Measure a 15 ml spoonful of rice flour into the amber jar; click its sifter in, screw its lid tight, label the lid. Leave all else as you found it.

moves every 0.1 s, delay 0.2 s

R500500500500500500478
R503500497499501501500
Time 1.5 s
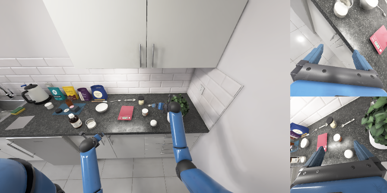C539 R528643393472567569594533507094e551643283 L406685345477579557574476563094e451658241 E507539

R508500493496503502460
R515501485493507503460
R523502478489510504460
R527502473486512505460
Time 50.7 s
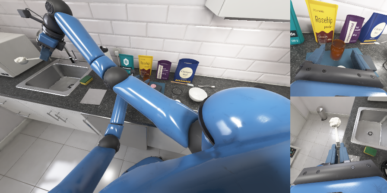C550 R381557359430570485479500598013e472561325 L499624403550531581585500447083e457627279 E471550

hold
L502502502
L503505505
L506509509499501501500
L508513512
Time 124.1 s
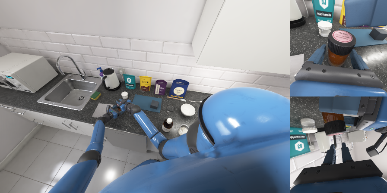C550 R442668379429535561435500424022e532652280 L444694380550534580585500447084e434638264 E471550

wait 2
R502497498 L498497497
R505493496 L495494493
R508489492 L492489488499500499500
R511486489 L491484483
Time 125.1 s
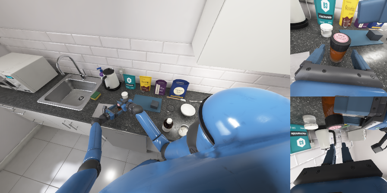C550 R447662374428535561435500424022e536653275 L440687373550534579585499447084e435644253 E471550

R515482484 L499479477
R511486486 L501483480
R508490491 L502488485500500500500
R505493494 L501492491
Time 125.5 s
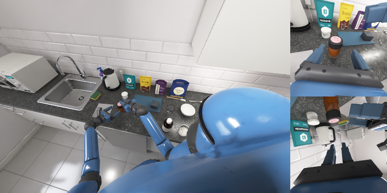C550 R454653366428535560436500423022e541654268 L437676362550534579585499447084e437649241 E471550

L500496496
R500499500 L500499499
hold
hold
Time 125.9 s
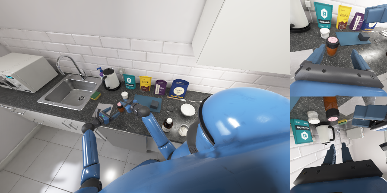C550 R457649363428535560436500423022e543654266 L438673358550535580585499447084e439651237 E471550

R502499497500500500529
R505497494500500500540
R508496491500500500540
R511494488500500500540
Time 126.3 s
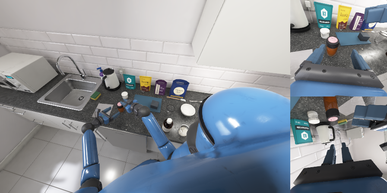C550 R457649363428535560436500423022e543654265 L438673357550535579585499447084e439651237 E471550

R512494486500500500540
R512494486500500500536
R509495490
R505497494
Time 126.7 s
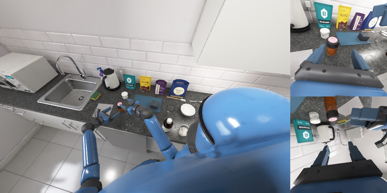C550 R461647358428535560436500423068e546653261 L438672357550534579585499447084e439651237 E471550

R502499497
hold
hold
hold
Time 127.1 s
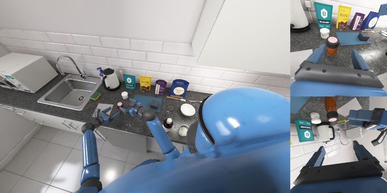C550 R464646355428535560436500423090e548653258 L438672357550534579585499447084e439651237 E471550

hold
hold
hold
hold
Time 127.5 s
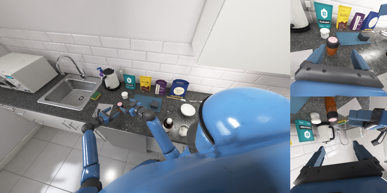C550 R464646355428535560436500423090e548653257 L438672357550535579585499447084e439651237 E471550

hold
hold
hold
hold
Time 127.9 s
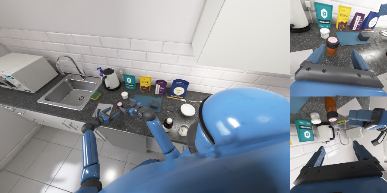C550 R464646355428535560436500423090e548653258 L438672357550534579585499447084e439651237 E471550

done
